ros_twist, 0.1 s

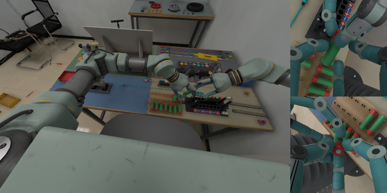R 428 -215 183, -3 72 -69, -1 -69 -72, 13, tips 0 -15 146, 13 7 147, -12 7 146. L 417 -186 170, 0 -71 -71, -50 -61 61, 34, tips 0 26 147, 22 -13 147, -21 -12 146. Base. Camera 93 7 616, 51 8 -86, 14 -99 0

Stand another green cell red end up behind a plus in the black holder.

right_twist: {linear: {x: 0.036, y: -0.089, z: -0.027}, angular: {x: -0.64, y: 0.00, z: 0.00}}
right_gripper: {position: 0.000}
right_thumb: {thumb_x: 0.000, thumb_y: 0.000, thumb_z: 0.000}
right_index: {index_x: 0.000, index_y: 0.000, index_z: 0.000}
right_middle: {middle_x: 0.000, middle_y: 0.000, middle_z: 0.000}
left_twist: {linear: {x: 0.007, y: 0.048, z: 0.029}, angular: {x: 0.11, y: 0.15, z: 0.28}}
left_gripper: {position: 0.033}
left_thumb: {thumb_x: 0.000, thumb_y: 0.000, thumb_z: 0.000}
left_index: {index_x: 0.000, index_y: 0.000, index_z: 0.000}
left_middle: {middle_x: 0.000, middle_y: 0.000, middle_z: 0.000}
cmd_vel: {linear: {x: 0.000, y: 0.000}, angular: {z: 0.00}}
